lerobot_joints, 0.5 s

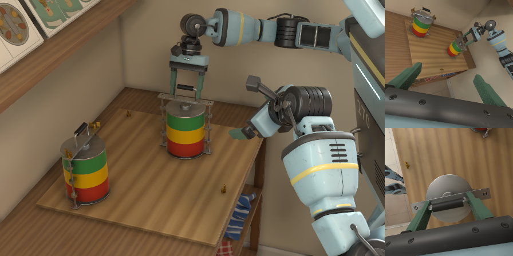R joints 68 61 -46 79 -91 88 -58, 514 -447 222, 13 32 -94, 93 -36 1, 73. L joints 77 44 -39 132 84 -71 -139, 390 71 438, 33 -77 -55, -71 -59 38, 110. Torso joints 497. Base. Camera 581 1141 1074, -5 -85 -53, -100 6 0
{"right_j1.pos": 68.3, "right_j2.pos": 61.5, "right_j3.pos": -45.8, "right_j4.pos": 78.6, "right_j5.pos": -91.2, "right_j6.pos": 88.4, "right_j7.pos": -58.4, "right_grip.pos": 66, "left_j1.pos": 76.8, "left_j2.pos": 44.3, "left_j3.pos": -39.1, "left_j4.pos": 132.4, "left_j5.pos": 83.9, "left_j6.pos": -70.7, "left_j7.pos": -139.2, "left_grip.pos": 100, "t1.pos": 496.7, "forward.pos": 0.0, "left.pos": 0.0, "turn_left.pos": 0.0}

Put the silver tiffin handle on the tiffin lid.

{"right_j1.pos": 67.2, "right_j2.pos": 61.4, "right_j3.pos": -46.0, "right_j4.pos": 78.2, "right_j5.pos": -91.4, "right_j6.pos": 87.1, "right_j7.pos": -59.0, "right_grip.pos": 57, "left_j1.pos": 76.8, "left_j2.pos": 44.3, "left_j3.pos": -39.1, "left_j4.pos": 132.3, "left_j5.pos": 83.9, "left_j6.pos": -70.7, "left_j7.pos": -139.2, "left_grip.pos": 100, "t1.pos": 496.7, "forward.pos": 0.2, "left.pos": 0.1, "turn_left.pos": 0.0}
